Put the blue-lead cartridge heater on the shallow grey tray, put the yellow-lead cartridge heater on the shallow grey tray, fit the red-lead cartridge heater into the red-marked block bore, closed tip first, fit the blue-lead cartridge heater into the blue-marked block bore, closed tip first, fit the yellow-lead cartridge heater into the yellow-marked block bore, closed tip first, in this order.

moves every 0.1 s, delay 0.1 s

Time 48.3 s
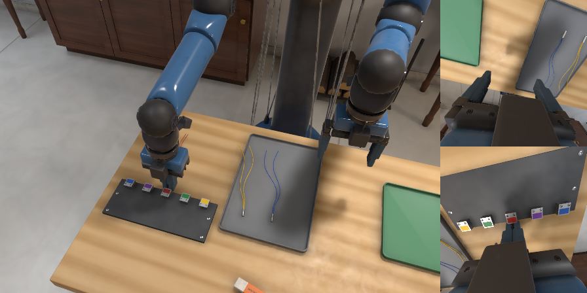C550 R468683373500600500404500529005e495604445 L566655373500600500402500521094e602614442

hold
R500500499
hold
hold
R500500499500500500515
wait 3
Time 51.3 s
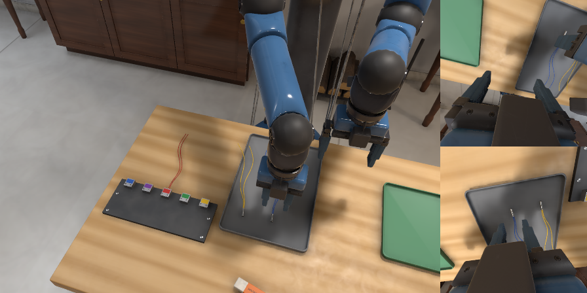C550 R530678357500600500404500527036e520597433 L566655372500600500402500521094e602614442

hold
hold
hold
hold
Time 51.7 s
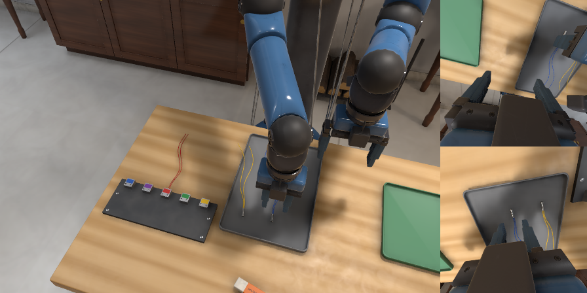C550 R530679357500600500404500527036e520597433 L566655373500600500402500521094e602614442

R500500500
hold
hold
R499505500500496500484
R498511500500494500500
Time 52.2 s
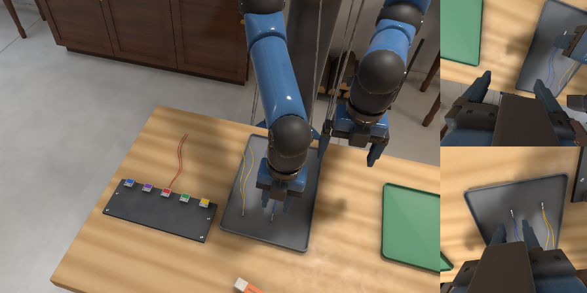C550 R530679357500600500404500527036e520597433 L566655373500600500402500521094e602614442

R498511501500496500500
R499507501500498500500
R500506500
R500505500
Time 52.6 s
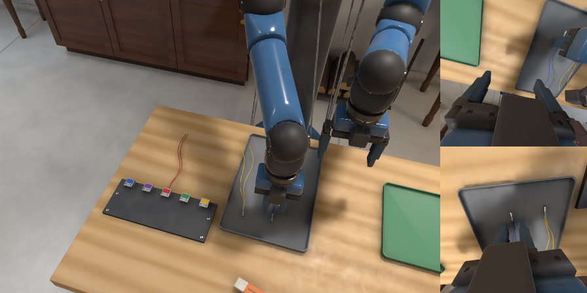C550 R529683357500600500402500521020e520595431 L566655373500600500402500521094e602614442

hold
hold
R500500501500500500480
hold
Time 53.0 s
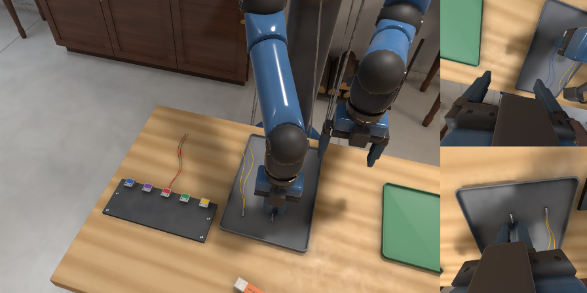C550 R529684357500600500402500521020e520594430 L566655373500600500402500521094e602614442

R500500500
hold
hold
hold
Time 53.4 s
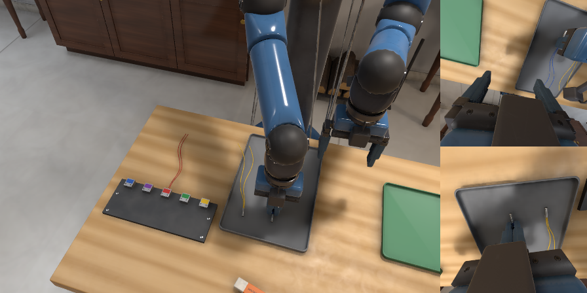C550 R529685357500600500402500521005e520594430 L566655373500600500402500521094e602614442

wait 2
R500492501
R499483501
R494473502
R487468505
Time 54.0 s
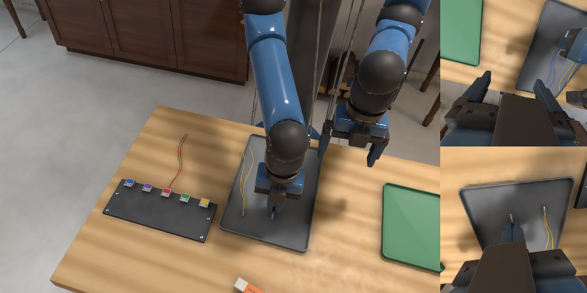C550 R529680358500600500402500521005e519598435 L566655372500600500402500521094e602614442

R472475512
R458487517501501500500
R451495520501502500500
R450499520500502500500
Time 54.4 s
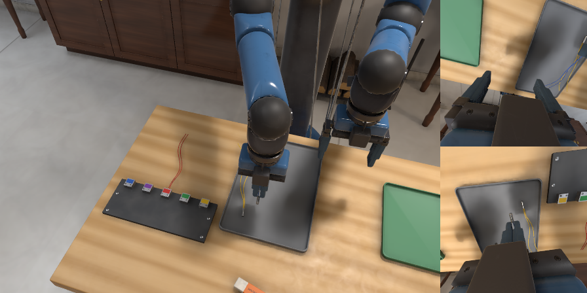C550 R515670363500600500402500522005e512605444 L566655373500600500402500521094e602614442

R450501520500502501500
R451500519
R451500519500501501500
R451500519500502500500
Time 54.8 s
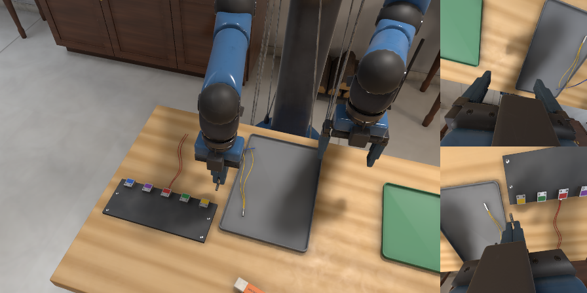C550 R493670371500600499403500524005e505609451 L566655373500600500402500521094e602614442

R451500520
R451499520501501501500
R451500520500502501500
R452500519500502500500
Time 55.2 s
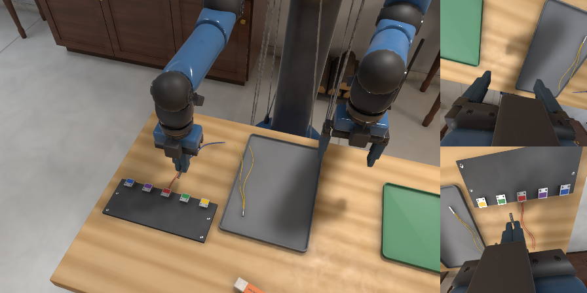C550 R471670380500600500404500526005e497610455 L566655373500600500402500521094e602614442

R452502519500502500500
R454505517
R467517512500501501500
R483527505
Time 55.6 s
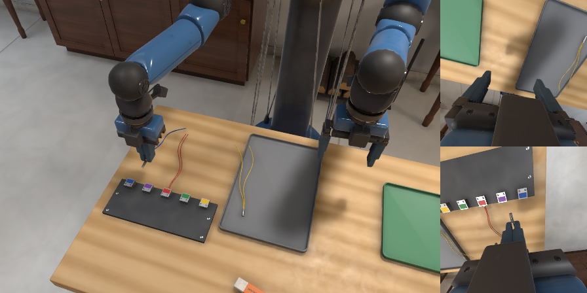C550 R453672387501600500404501529005e491609456 L566655373500600500402500521094e602614442

R494525500
R498517497
R499509495
R499504494500500500500
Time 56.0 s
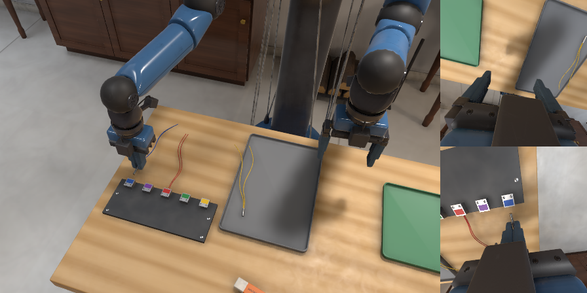C550 R448682387500600500404500529005e488608455 L566655373500600500402500521094e602614442

R499501496
R499500498
hold
hold
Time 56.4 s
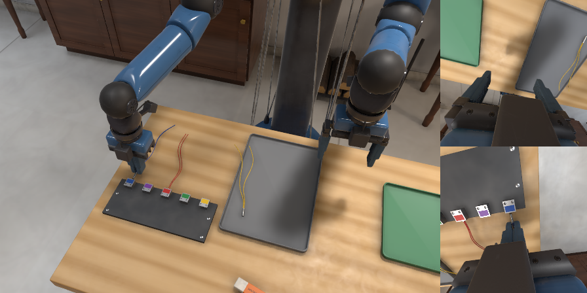C550 R447683385500600500404500529005e487606452 L566655373500600500402500521094e602614442

hold
R500500500
R499500499
R499500498
hold
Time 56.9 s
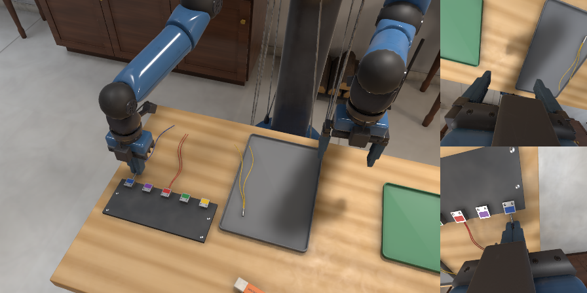C550 R447683385500600500404500529005e487606452 L566655373500600500402500521094e602614442

R500500498
R499499498
R499499498
R499499497
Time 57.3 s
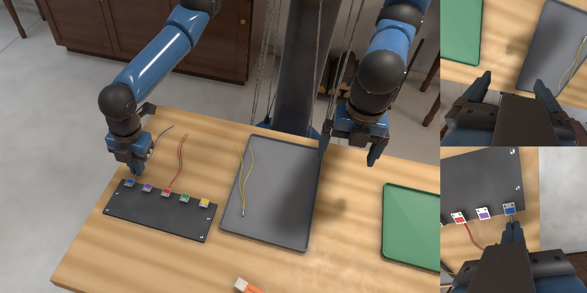C550 R447683385500600500404500529005e486605451 L566655373500600500402500521094e602614442

hold
hold
R500499500
R500498503
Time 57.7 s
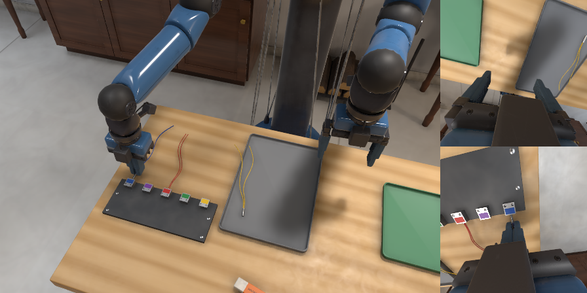C550 R447683385500600500404500529005e486605451 L566655373500600500402500521094e602614442

R500499504
hold
R500500500
hold
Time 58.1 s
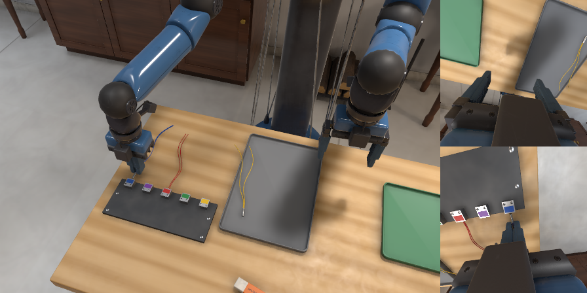C550 R447683385500600500404500529005e487606452 L566655373500600500402500521094e602614442

hold
hold
R500500499
R500500498
R500499498
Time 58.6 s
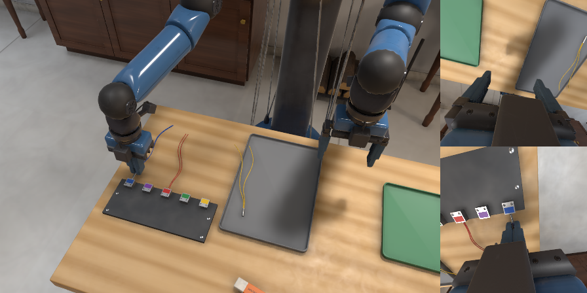C550 R447683385500600500404500529005e487605451 L566655373500600500402500521094e602614442

R500499498
R499499498
R499500497
R500500498
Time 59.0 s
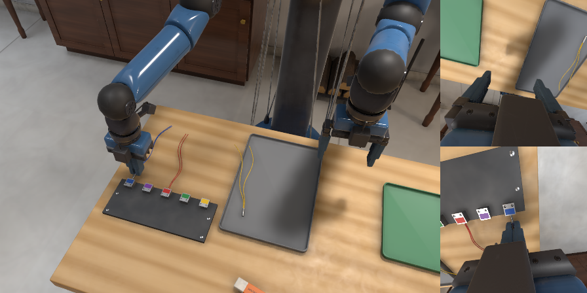C550 R446683384500600500404500529005e486605450 L566655373500600500402500521094e602614442

hold
hold
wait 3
R501499500
hold
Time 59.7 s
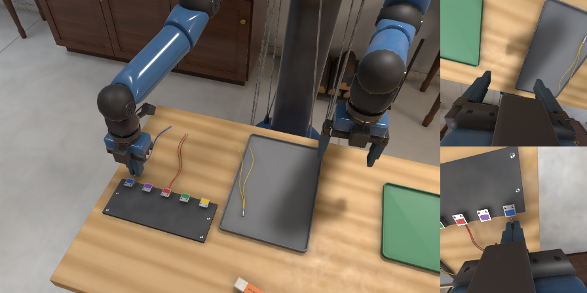C550 R446683384500600500404500529005e486605450 L566655373500600500402500521094e602614442

hold
R500499497
R499499494
R498499493
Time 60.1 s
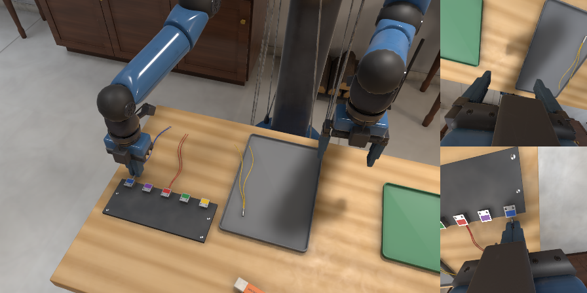C550 R446683383500600500404500529005e486604449 L566655373500600500402500521094e602614442

R498499493
R498499493
R499500494
hold
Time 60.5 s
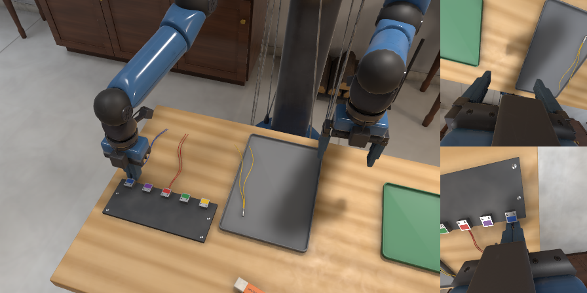C550 R445683380500600500404500529005e484601446 L566655373500600500402500521094e602614442

hold
hold
R500499499
hold
hold
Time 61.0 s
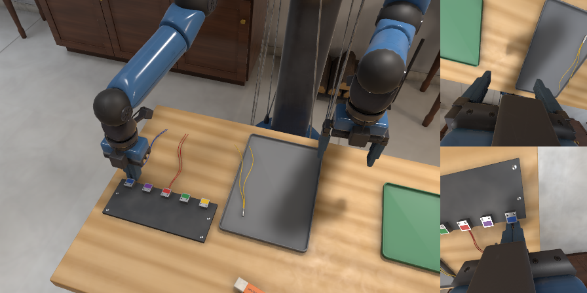C550 R445683380500600500404500529005e484601446 L566655373500600500402500521094e602614442

hold
R500500499500500500515
hold
hold
hold
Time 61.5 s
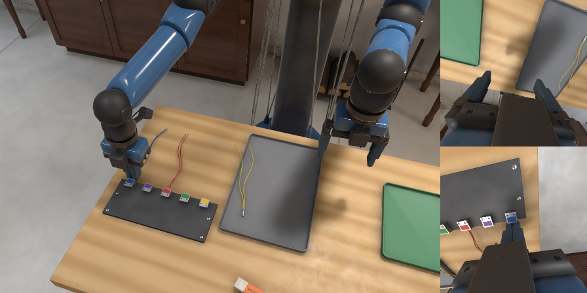C550 R445683380500600500404500529010e484601446 L566655373500600500402500521094e602614442

R500500500
hold
hold
hold
R500492502
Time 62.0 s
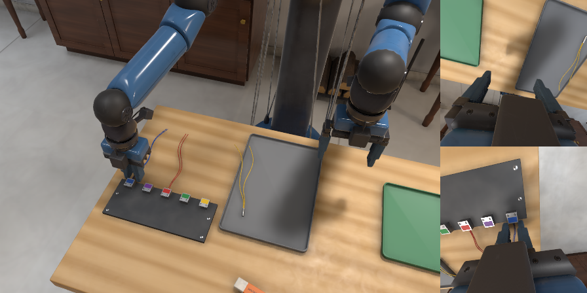C550 R446683380500600500404500529020e484601446 L566655373500600500402500521094e602614442

R502484504500500500516
R510479501
R520478497500499500500
R533485491500497500500
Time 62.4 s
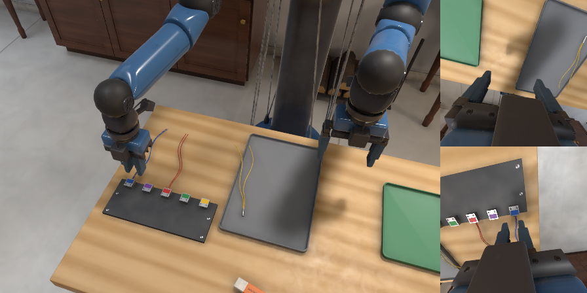C550 R448676380500600500404500529029e486604449 L566655373500600500402500521094e602614442

R545495487500496500500
R550500484500496500500
R550501484500497500500
R550500484500497500500
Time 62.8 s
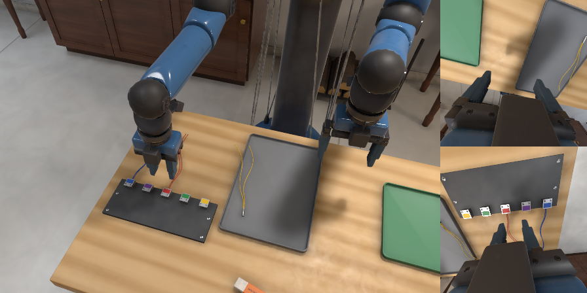C550 R468673375499600500403500524036e495607450 L566655373500600500402500521094e602614442

R550500485500496499500
R550499485500496499500
R549499485500497500500
R549500484500497500500
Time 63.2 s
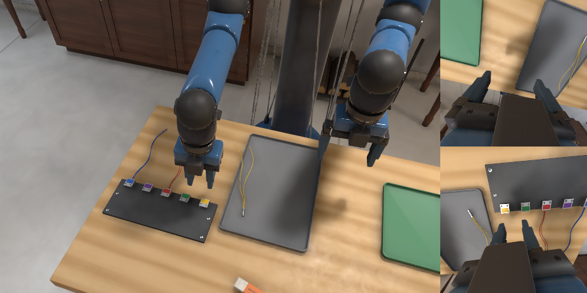C550 R490673368500600500402500518036e503607447 L566655373500600500402500521094e602614442

R548501484500496499500
R542504487500496499500
R532508490
R519511494499499500500
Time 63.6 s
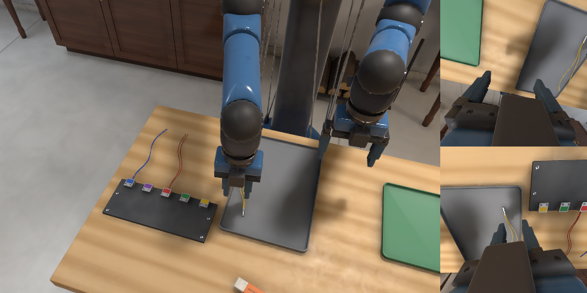C550 R511675362500600501401500513036e512603440 L566655373500600500402500521094e602614442

R507510498
R501507501
R500503500
hold
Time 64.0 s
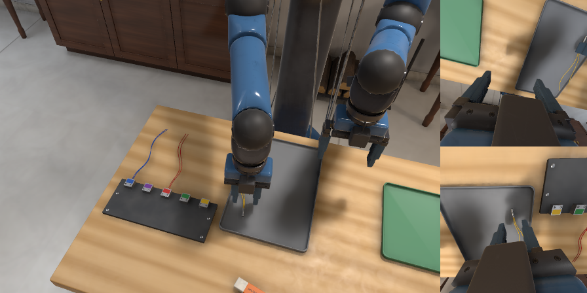C550 R513679361500600500401500513036e513602439 L566655373500600500402500521094e602614442

hold
hold
hold
hold
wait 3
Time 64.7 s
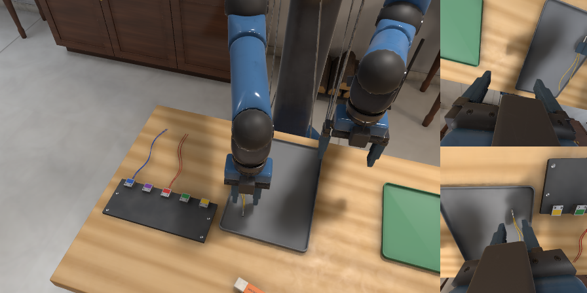C550 R513679361500600500401500513036e513602439 L566655373500600500402500521094e602614442

hold
R499505500500500500484
R498511501
R499511501
R499508500
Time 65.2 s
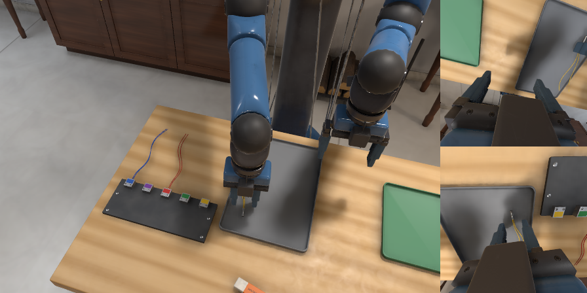C550 R513682361500600500401500513028e513601438 L566655373500600500402500521094e602614442

R500506500
R500505500
hold
hold
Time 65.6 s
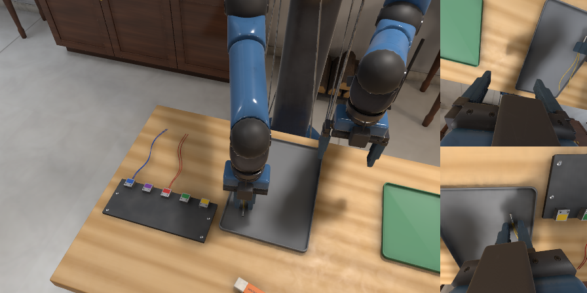C550 R512684361500600500401500513020e512600437 L566655373500600500402500521094e602614442

R500500500500499500480
hold
hold
hold
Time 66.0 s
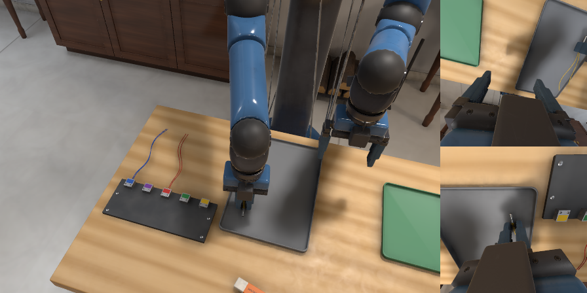C550 R512685361500600500401500512005e512600437 L566655373500600500402500521094e602614442

hold
hold
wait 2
R500492500
R500484501
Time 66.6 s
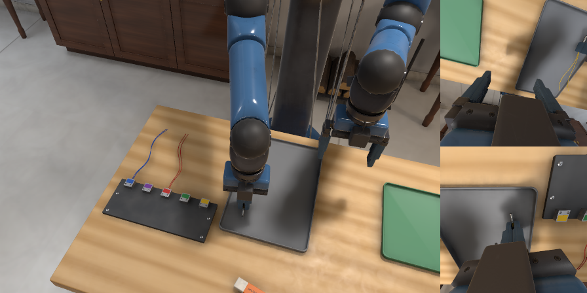C550 R512683361500600500401500512005e512601437 L566655373500600500402500521094e602614442

R497476504
R492470507500501500500
R480475515500506500500
R469485523501510500500
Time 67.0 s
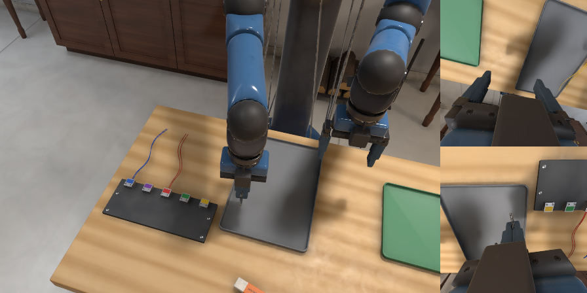C550 R510673363500600499401500513005e512604442 L566655373500600500402500521094e602614442

R464497526501511500500
R465508524501510500500
R477520516500506500500
R490527506
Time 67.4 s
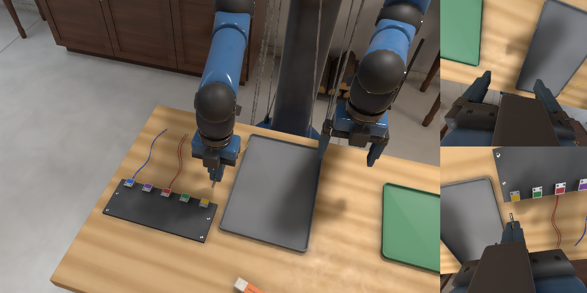C550 R494675374500600500404500529005e506610452 L566655373500600500402500521094e602614442

R497523500
R499515497
R499507495500500500500
R498503494
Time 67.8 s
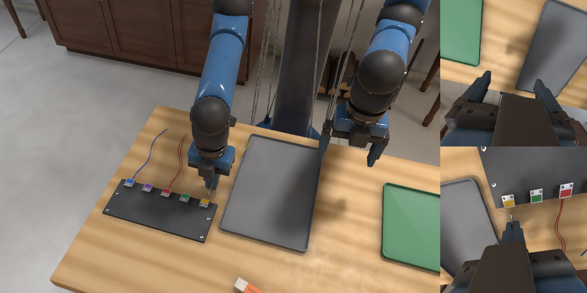C550 R494683373500600500404500529005e506609450 L566655372500600500402500521094e602614442

hold
R500500499
R500499499
hold
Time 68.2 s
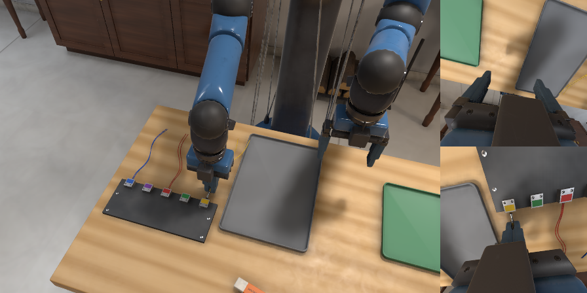C550 R493683371500600500404500529005e505608449 L566655373500600500402500521094e602614442

hold
R499500499
R498500498
hold
hold
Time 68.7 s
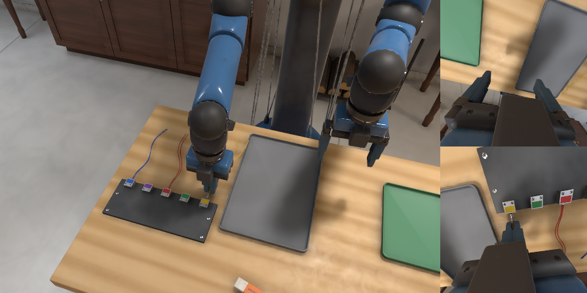C550 R493683371500600500404500529005e505608448 L566655373500600500402500521094e602614442

hold
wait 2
R500499500
R500499499
R500499498
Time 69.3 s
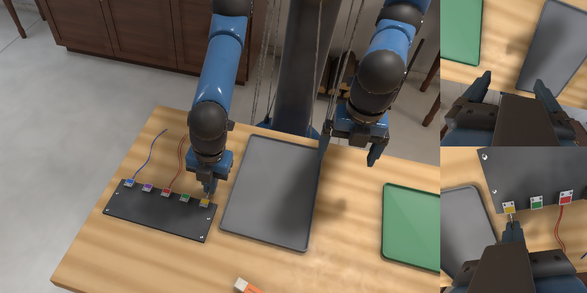C550 R493683371500600500404500529005e505607448 L566655373500600500402500521094e602614442

R499500498
R499500498
R499499498
hold
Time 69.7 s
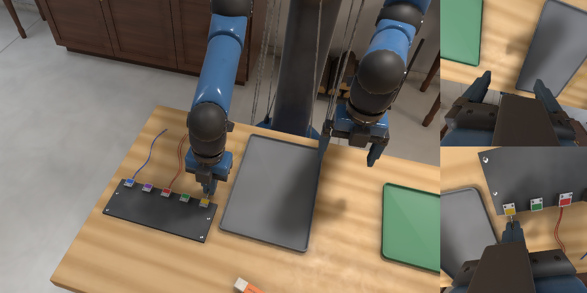C550 R492683370500600500404500529005e505607447 L566655373500600500402500521094e602614442

hold
hold
R499500497
R499500494
